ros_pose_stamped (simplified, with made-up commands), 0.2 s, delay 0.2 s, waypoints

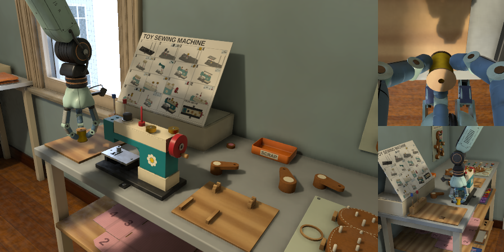R 402 38 67, 0 0 -100, -51 -86 0, 24, tips 0 -20 146, 18 10 146, -18 10 146. Base. Camera -86 -706 435, 76 53 -37, 59 -81 5
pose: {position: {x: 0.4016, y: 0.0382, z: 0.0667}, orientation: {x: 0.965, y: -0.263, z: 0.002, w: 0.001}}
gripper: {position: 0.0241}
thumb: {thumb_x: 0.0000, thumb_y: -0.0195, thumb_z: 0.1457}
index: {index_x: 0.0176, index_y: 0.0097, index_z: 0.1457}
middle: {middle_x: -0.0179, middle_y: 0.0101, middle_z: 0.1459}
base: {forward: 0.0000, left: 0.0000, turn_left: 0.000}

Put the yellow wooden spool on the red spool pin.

pose: {position: {x: 0.4017, y: 0.0392, z: 0.1157}, orientation: {x: 0.965, y: -0.263, z: 0.002, w: 0.001}}
gripper: {position: 0.0096}
thumb: {thumb_x: 0.0000, thumb_y: -0.0111, thumb_z: 0.1420}
index: {index_x: 0.0063, index_y: 0.0033, index_z: 0.1401}
middle: {middle_x: -0.0063, middle_y: 0.0035, middle_z: 0.1402}
base: {forward: 0.0000, left: -0.0003, turn_left: 0.000}
